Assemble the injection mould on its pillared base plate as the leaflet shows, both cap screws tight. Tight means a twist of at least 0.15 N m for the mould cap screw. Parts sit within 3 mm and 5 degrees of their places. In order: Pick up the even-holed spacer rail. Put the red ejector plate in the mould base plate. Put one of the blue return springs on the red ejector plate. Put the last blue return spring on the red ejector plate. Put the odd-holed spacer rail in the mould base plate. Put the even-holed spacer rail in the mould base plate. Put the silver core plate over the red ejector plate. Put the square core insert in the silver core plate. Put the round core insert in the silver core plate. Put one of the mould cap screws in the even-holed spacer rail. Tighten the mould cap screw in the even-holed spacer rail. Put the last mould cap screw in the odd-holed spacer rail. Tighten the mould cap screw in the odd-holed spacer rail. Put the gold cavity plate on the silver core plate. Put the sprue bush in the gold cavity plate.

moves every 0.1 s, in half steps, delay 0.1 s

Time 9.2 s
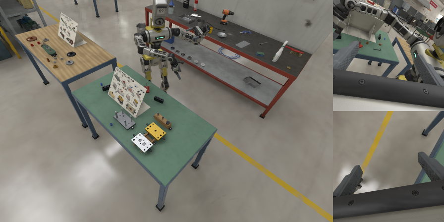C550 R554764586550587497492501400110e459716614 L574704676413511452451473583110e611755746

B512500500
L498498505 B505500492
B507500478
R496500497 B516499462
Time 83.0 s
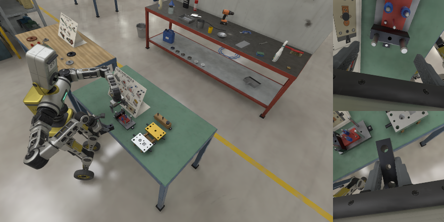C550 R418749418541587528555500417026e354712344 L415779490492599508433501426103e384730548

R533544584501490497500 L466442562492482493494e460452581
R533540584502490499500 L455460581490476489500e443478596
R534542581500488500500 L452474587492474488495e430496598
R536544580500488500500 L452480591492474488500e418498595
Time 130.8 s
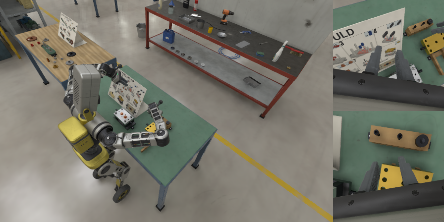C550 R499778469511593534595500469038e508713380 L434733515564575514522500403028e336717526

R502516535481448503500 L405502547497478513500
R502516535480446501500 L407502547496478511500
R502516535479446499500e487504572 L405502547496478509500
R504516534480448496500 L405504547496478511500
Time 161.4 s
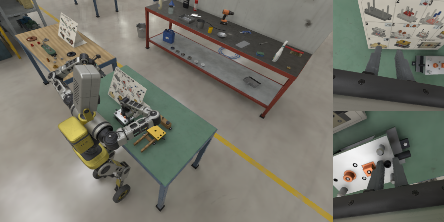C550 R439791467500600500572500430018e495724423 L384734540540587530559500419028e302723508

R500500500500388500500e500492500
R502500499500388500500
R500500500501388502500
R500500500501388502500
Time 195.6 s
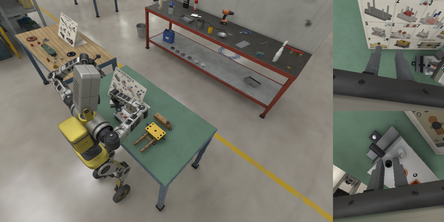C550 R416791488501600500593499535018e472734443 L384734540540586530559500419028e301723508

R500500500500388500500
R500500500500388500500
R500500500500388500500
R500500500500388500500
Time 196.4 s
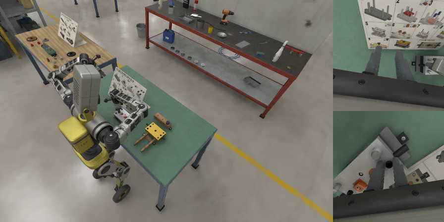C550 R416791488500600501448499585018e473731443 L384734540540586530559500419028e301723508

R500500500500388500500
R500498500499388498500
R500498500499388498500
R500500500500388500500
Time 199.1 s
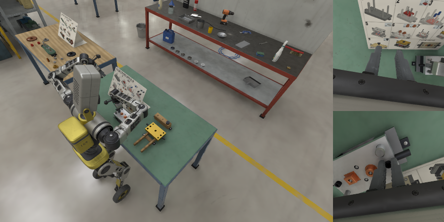C550 R416791488500600500459500591012e472732443 L384734540540586530559500419028e302723508

R502500499500612500500
R502500499500612500500
R501500497500612500500
R501500497500612500500
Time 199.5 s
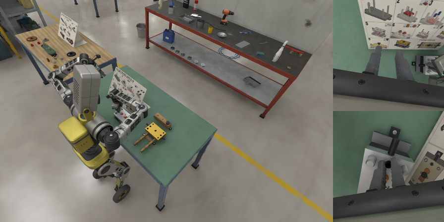C550 R416791489500600500530500595012e472733443 L384734540540586530559500419028e301723509

R501500497500612500500
R501500497500612500500
R501500497500612500500
R501500497500612500500
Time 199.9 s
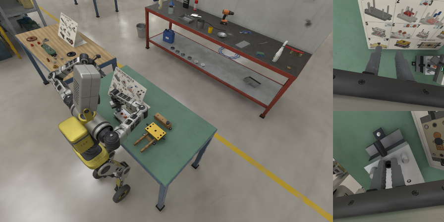C550 R416791489500600501594500533012e472734443 L384734540540587530559500419028e302723508

R501500497498612501500
R501500497498612501500
R501500497500612500500
R499500498500612500500
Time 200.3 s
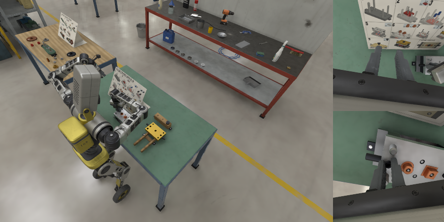C550 R416791489500600500588500453012e472735443 L384734540540587530559500419028e302723508

R499500498498612501500
R499500498498612501500e497516499
R499500498500612500500
R499498498500612500500
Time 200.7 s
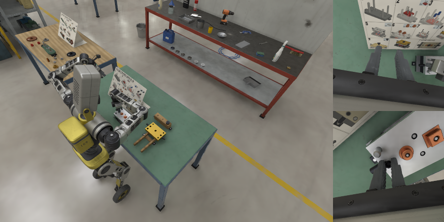C550 R416791489500600500534500406012e472737443 L384734540540587530559500419028e302723508

R499498498500606500510
R499498498500566500507
R499500498500524500500
hold
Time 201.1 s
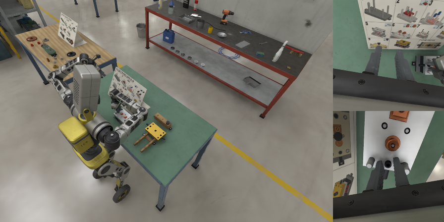C550 R416791488500600500465500406019e472739443 L384734540540586530559500419028e301723508

R501500502500492500500
R501500502500454500500
R500500500500412500500
R500500500500392500500
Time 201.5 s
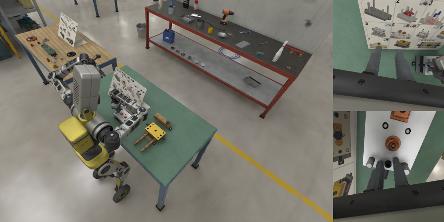C550 R416791488500600500478500403019e472739443 L384734540540586530559500419028e302723508

R500498500500388500500
R500498500500388500500
R500500500500388500500
R500500500500388500500
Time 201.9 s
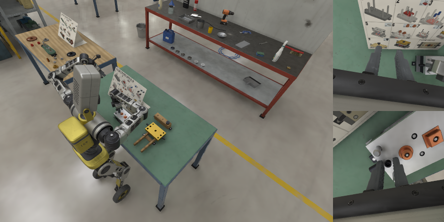C550 R416791488500600500564500423019e472736443 L384734540540586530559500419028e302723508

R500500500500388500500
R500500500500388500500
R500500500500388500500
R500500500500388500500
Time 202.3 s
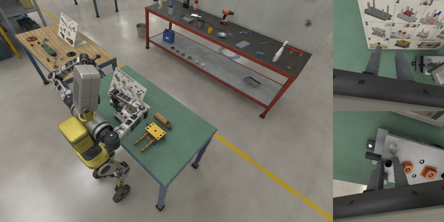C550 R416791488500600500599500485019e472734443 L384734540540586530559500419028e302723508

R500500500500388500500
R500498500500388500500
R500498500500388500500
R500500500500388500500
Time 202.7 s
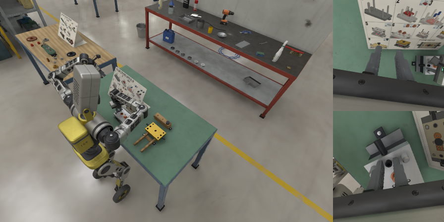C550 R416791488500600500578500562019e472733443 L384734540540586530559500419028e302723508

R500500500500388500500
R500500500500388500500
R500500500500388500500
R500500500500388500500
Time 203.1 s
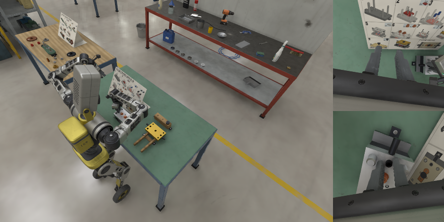C550 R416791488500600500497500600019e472731443 L384734540540586530559500419028e302723508

R500500500500388500500
R500500500500388500500
R500500500500388500500
R500498500500388500500
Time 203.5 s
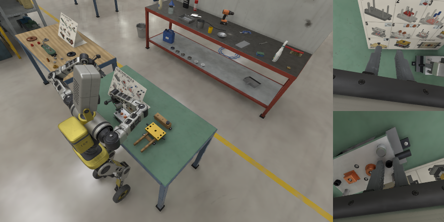C550 R416791488500600500431500573019e472730443 L384734540540586530559500419028e302723508

R500498500500388500500
R500500500500388500500
R500500500500388500500
R500500500500388500500
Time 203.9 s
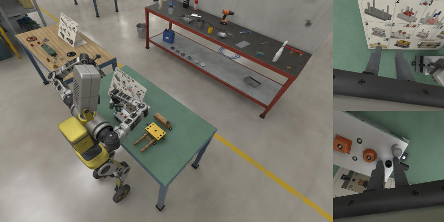C550 R416791488500600500400500498019e473730443 L384734540540586530559500419028e302723508

R500500500500396500500
R500500500499434498500
R500500500499474498500
hold
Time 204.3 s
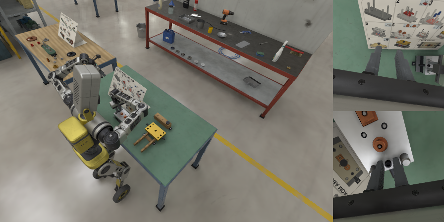C550 R416791488500600500425500434019e472729444 L384734540540586530559500419028e302723508

R500500500500500500482
hold
hold
hold
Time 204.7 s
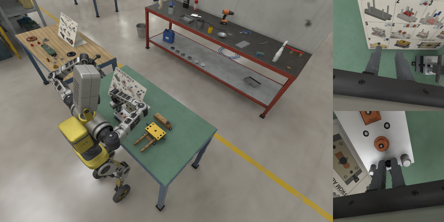C550 R416791488500600500426500433012e472729444 L384734540540587530559500419028e302723509

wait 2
R499500498500542500500
R499500498500584500500
R499500498501602502500e502508499
R500500500501602502500
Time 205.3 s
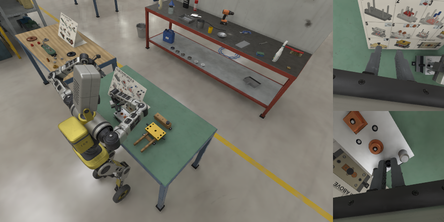C550 R416791488500600500403500476011e472730444 L384734540540587530559500419028e302723509

R500500500500602500500
R500500500500602500500
R500500500500602500500
R500500500500602500500
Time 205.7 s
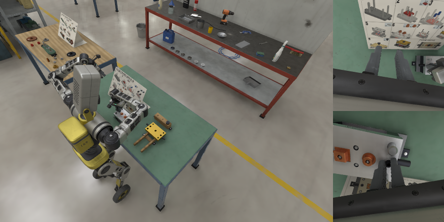C550 R416791488500600500409500540011e472730444 L384734540540586530559500419028e302723509

R500500500500602500500
R500500500500602500500
R502500499500602500500
R502500499500600500500
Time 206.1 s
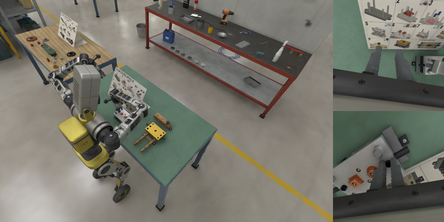C550 R416791488500600500470500595011e472731444 L384734540540586530559500419028e302723509

R502500499500600500500e503514496
R502500499500602500500
R502500499500602500500
R501500497500596500500
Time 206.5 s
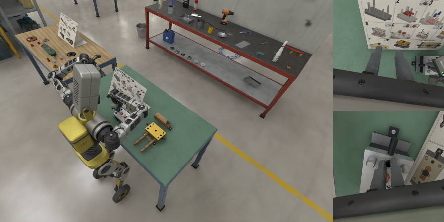C550 R416791489500600500534500594011e472733443 L384734540540586530559500419028e301722508

R501500497500560500500
R501500497500522500500
hold
hold
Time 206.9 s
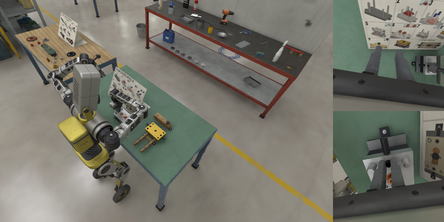C550 R416791489500600501565500576011e472733443 L384734540540587530559500419028e301723508

R501500497500524500500
R501500497500550500500
R501500497500562500500
R501500497498562501500
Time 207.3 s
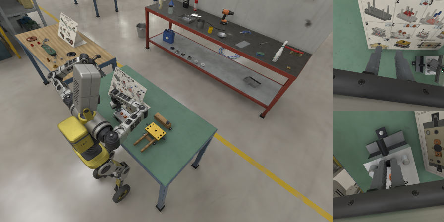C550 R416791489500600501585499553011e472734443 L384734540540587530559500419028e301723508

R501500497498562501500
R501500497500564500500
R501500497500564500500
R501500497498564501500
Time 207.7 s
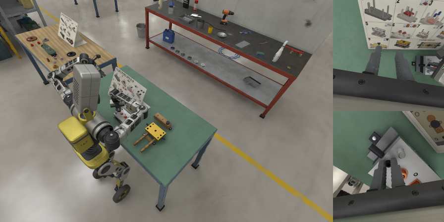C550 R416791489500600501599500516011e472734443 L384734540540586530559500419028e301723508

R499500498498564501500
R499500498500564500500
R500500500499564498500
R500500500500560500500
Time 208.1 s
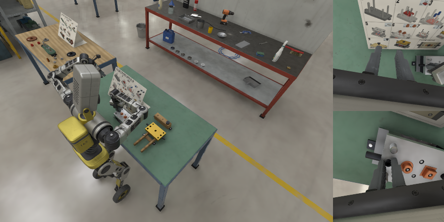C550 R416791488500600500594500465012e472735443 L384734540540586530559500419028e301723508

R500500500500538500500
R500500500500514500500
hold
hold
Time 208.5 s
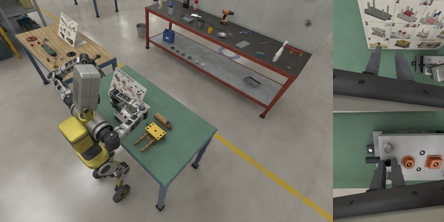C550 R416791488500600500586500449012e472736443 L384734540540586530559500419028e301723508

R503500501500526500500
R503500501500552500500
R502500499500562500500
R502500499500562500500
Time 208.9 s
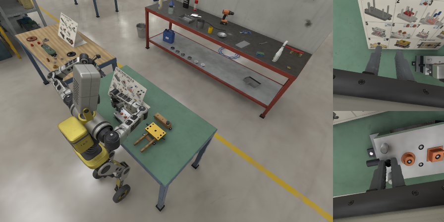C550 R416791488500600500571500430011e472736443 L384734540540586530559500419028e301723508

R502500499500562500500
R502500499499566498500
R502500499499566498500
R501500497498564501500
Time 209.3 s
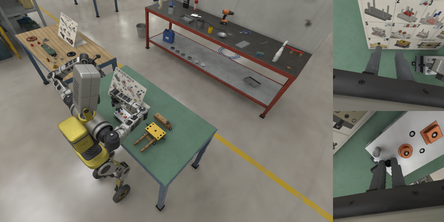C550 R416791489500600500527500404012e472737443 L384734540540586530559500419028e301723508

R499500498498564501500
R501500497500564500500
R499500498500564500500
R501500497500558500500
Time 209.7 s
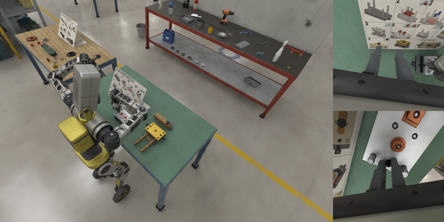C550 R416791489500600501486501401012e472739443 L384734540540587530559500419028e301723508

R499500498498536501500
hold
hold
R499500498500500500510
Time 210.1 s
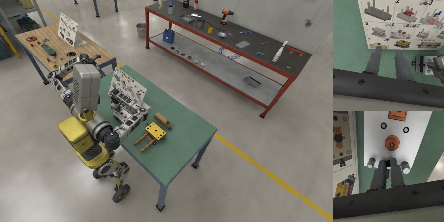C550 R416791488500600500465500406011e472739442 L384734540540587530559500419028e301723508

R499500498500500500508
hold
hold
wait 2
R500474500
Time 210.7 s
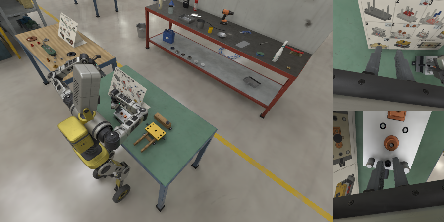C550 R416791488500600500465500406019e472739442 L384734540540586530559500419028e301723508

R502450499499498498503
R511432495499490498500
R523432488498478496507
R544452480498462492500
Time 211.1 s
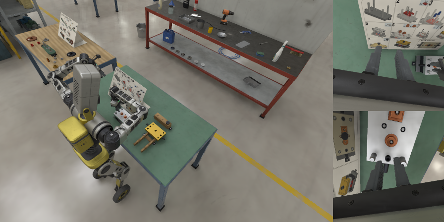C550 R417782488500600500468500405022e472735443 L384734540540586530559500419028e301723508

R556480474499450489507
R562500471499444489500e549466469
R563510470499444489507e549470464
R563514470501444488500e547486461
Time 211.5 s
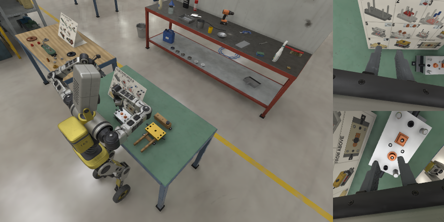C550 R430776482508600501506500400043e483726436 L384734540540586530559500419028e301723508

R562514471502444490507e546496457
R562514471504444489500e546498453
R561514474504442491507e548498445
R561514474504442491500
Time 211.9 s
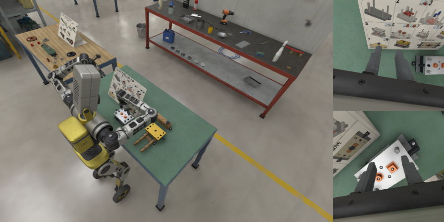C550 R443779476514599508547500412057e493726425 L384734540540587530559500419028e301723508

R561512474506444490507
R558514473507444492500
R558514473508444494507
R558514473508444494500
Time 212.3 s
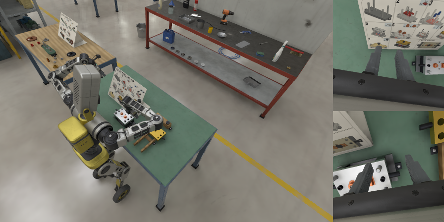C550 R456782470515597519579500439071e503727409 L384734540540586530559500419028e301723508

R558514473511442495507
R556512474511442495500
R556512474510444497507
R555514475510444497500
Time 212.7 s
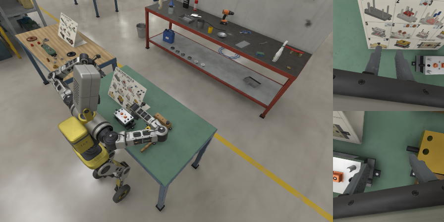C550 R466785465509595530596500471078e508728393 L384734540540586530559500419028e301723508

R554514473511442499507
R555512472512442501500
R555512470510444502507
R553514471510444502500
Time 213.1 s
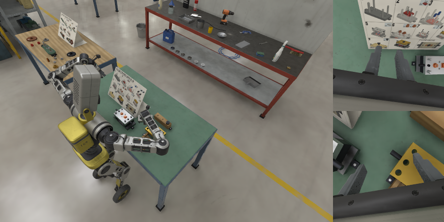C550 R480788458492592539598500518099e508730368 L384734540540586530559500419028e301723508

R553512471511442504507
R554512469511442504500
R552512470509444504504e495502480
R543512474507452505500e498500492
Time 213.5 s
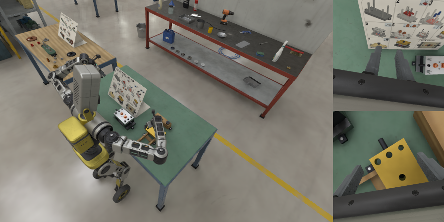C550 R490790453476589539585500552106e506731360 L384734540540586530559500419028e301723508

R532508479506462504500
R516504487504478503500
hold
R500500500
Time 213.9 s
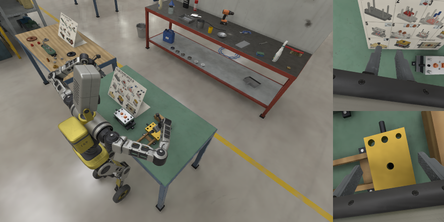C550 R497792448463586534568500573110e506732359 L384734540540587530559500419028e302723509

hold
R500504500
R500524500499500498500
R500544500
